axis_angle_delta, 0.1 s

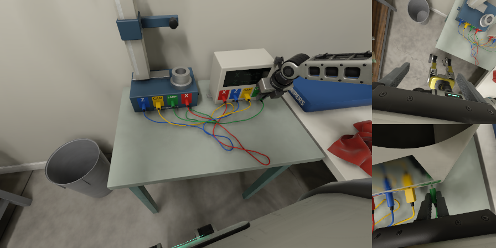R 497 -487 53, 37 -6 -93, -17 -99 0, 12. L 357 189 607, 0 0 -100, 0 -100 0, 110. Base. Head -18 52. Camera 112 -23 518, 59 -19 -79, -31 -95 0

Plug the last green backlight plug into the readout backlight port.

right position: 0.5 -0.1 0.1; rotation: -0.22 -0.84 0.49 0.1; gripper: 0.0
left position: 0.0 0.0 0.0
base: 0.0 0.0 0.0
head: 0.2 -0.1
